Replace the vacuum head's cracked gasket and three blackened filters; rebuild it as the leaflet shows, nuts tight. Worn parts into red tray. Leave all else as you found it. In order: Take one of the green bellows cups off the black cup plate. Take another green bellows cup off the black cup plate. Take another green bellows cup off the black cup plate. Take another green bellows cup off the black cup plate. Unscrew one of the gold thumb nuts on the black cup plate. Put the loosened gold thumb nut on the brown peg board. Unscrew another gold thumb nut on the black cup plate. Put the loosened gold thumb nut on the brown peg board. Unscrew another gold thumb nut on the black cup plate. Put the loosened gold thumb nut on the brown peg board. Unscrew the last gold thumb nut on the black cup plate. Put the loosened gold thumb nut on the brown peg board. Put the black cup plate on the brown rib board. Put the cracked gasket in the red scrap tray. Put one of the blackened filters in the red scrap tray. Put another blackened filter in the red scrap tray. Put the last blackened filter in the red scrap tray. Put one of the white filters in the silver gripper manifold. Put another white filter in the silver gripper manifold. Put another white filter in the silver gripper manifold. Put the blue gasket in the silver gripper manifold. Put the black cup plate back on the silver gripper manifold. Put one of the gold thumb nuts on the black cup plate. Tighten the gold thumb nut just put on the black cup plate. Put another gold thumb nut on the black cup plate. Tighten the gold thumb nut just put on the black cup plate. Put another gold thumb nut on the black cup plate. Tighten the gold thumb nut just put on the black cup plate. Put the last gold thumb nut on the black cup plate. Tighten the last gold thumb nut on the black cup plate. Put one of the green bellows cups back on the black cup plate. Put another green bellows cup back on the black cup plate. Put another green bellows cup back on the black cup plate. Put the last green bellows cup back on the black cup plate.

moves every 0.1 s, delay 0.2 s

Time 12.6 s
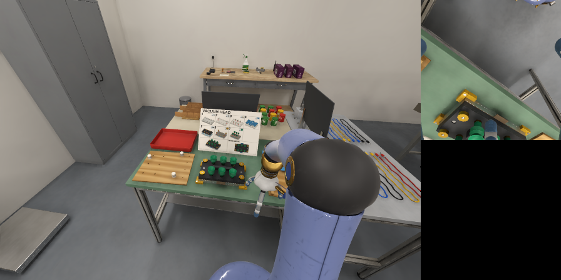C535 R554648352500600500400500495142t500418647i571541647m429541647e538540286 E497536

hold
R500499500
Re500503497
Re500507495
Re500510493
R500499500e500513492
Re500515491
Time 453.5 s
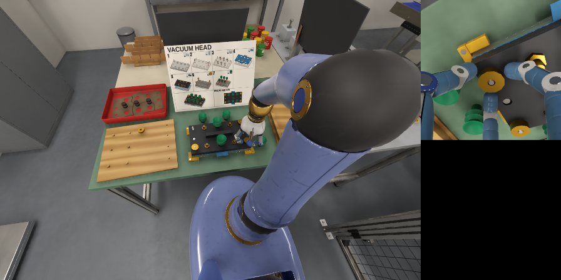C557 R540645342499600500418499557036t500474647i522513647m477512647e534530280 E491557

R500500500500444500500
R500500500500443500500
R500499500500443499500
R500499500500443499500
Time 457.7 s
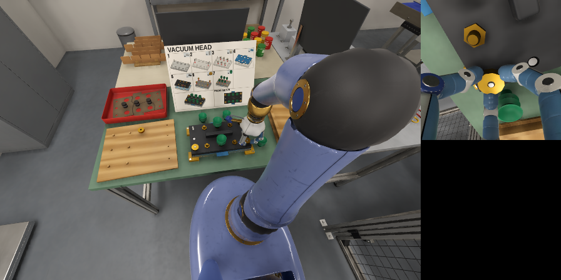C557 R540646342500600500576500565021t500482646i516508646m483509646e534530280 E491557

R502499500500529500500
R502499500501529500500
R502499500501528500500
R502499500500529500500
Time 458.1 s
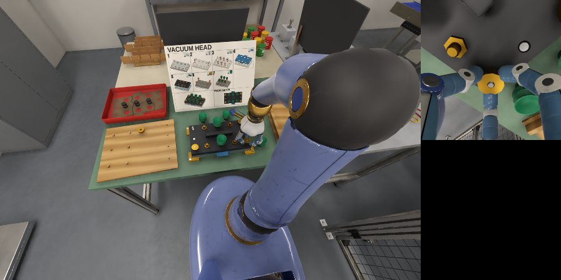C557 R540646342500600500596500527021t500482646i516509646m483509646e534530280 E491557

R502499500500529500500
R502499500500529500500i464487474m534478473
R502498500500528500500
R501499500500528500500
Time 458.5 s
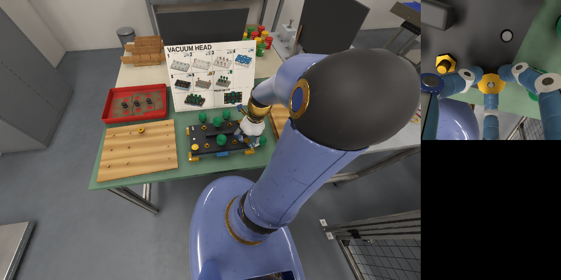C557 R540646342500600500599500484021t500482646i517507646m484511646e534530281 E491557

R501499500500528500500t500527484i463490474m532475472
R502498500500522500500
R502499499500514500500i461493474m530471471
R502499499500511500500
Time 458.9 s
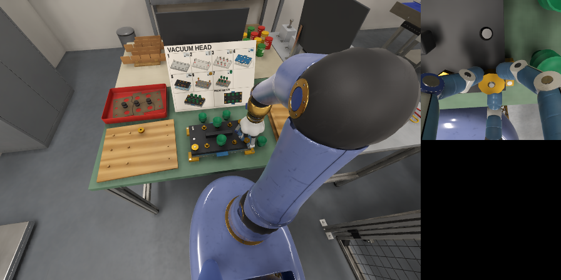C557 R540646342500600500586500449021t500483646i518505646m486514646e534530281 E491557

R502498499500510500500i460495474m529469471
R502499499500510500500
R500500500500497500500i460497474m528468472
hold
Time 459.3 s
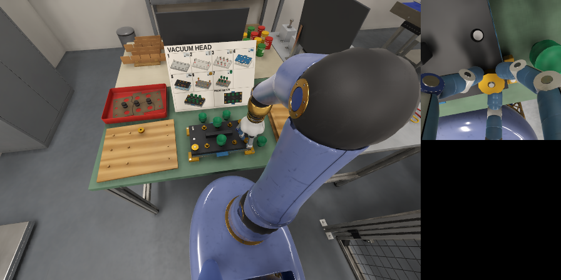C557 R540646342500600500578500437021t500482646i518504646m486514646e534530281 E491557

R501500499500498500500
hold
Ri460497474m528468471
Rt500516492i473497486m522479484
R500500499500500500500t500503499i495500499m504496499
R500500499500498500500t500499500i501500500m499500500
R500500500500498500500t500499500i501501500m499500500
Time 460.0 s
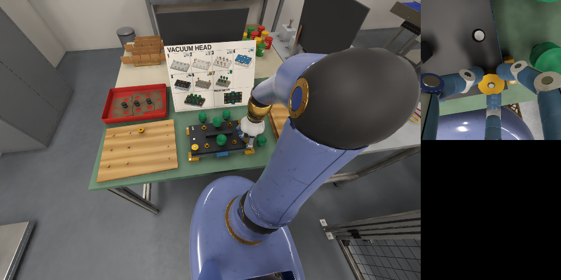C557 R540646342500600500582500443021t500482646i518505646m485513646e534530281 E491557

R500500500500498500500t500499499i501501499m498500499
Rt500498500i501502500m498501500
R500495500t500492500i505506500m493502500
R500486500t500490500i506509500m491501500
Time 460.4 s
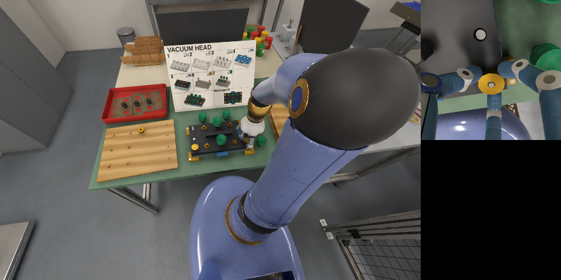C557 R540646342500600500584500446027t500480646i521506646m483515646e534530281 E491557

R498476500t500493500m493500500
R491466501i502504500
R478464504500497500500
R458478507499487500500t500500501
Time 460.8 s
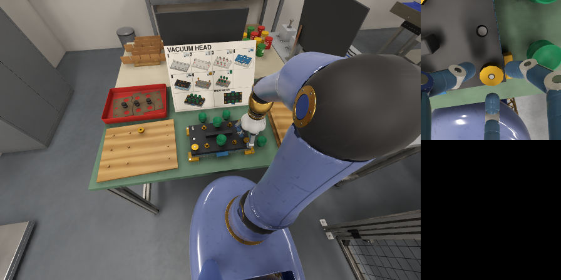C557 R539638342500600500584500445042t500471646i526514646m475516647e534529274 E491557

R442492509499476500500
R435499510499466500500
R434500510500460500500
R435500511500459501500
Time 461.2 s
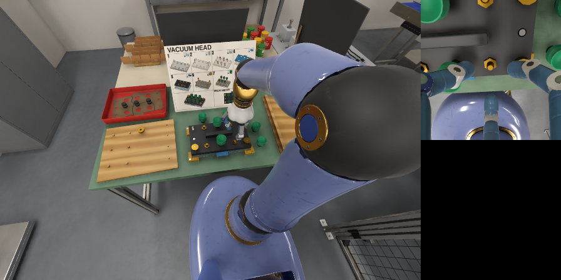C557 R520630346501600500595499468043t500471647i526515646m475515647e532529276 E491557

R436500511500459501500
R435501511500458501500
R435501510500458501500
R435501510500459501500
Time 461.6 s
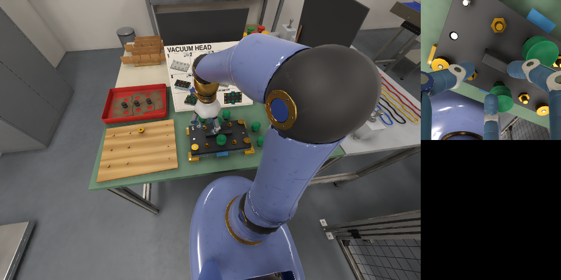C557 R492629350501600500596499529043t500471647i526515646m475515647e525532287 E491557

R435501510500459501500
R436501511500459501500
R435500511500458501500
R435501511500458501500
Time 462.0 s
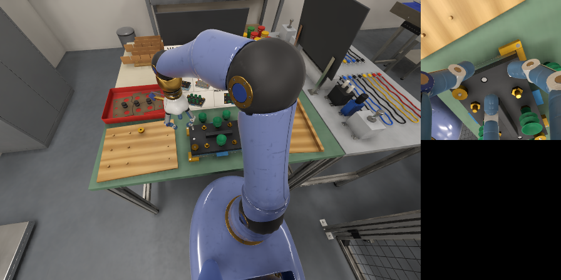C557 R464630355501600500561499579043t500471647i526515646m475515647e514538301 E491557

R435501510500458501500
R435502510501458501500
R441509510501460502500
R454526508500462501500
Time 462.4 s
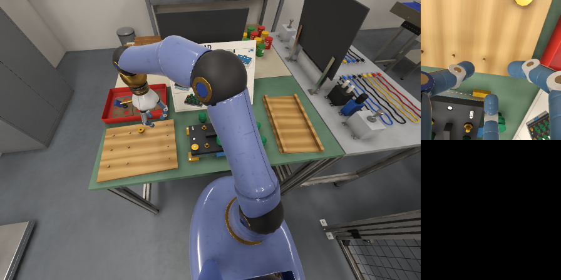C557 R436629359501600500504500600043t500471647i526515646m475515647e498552314 E491557

R471538505500469501500
R486537502501483501500
R496528501
R501515500
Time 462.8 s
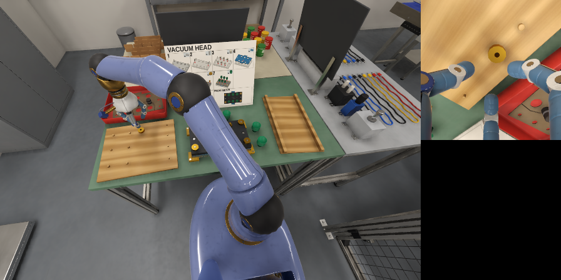C557 R419641362501600499456501590043t500471647i526515646m475515647e488565321 E491557

R501504500
hold
hold
R499508501
